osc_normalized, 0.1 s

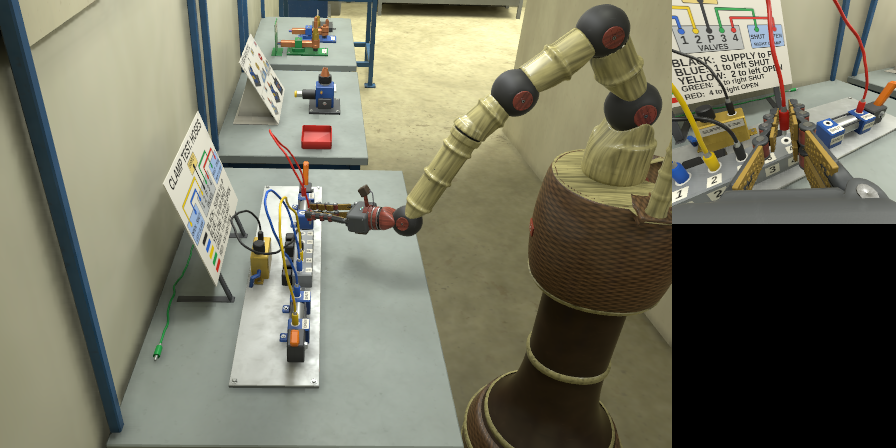R 814 87 987, 96 -23 -18, -24 -97 0, 14. Base. Camera 520 1502 1880, 13 -83 -54, -98 -18 3

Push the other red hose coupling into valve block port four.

[0.054, -0.009, -0.039, -0.003, -0.040, 0.006, 1.00, 0.000, 0.000, 0.000]
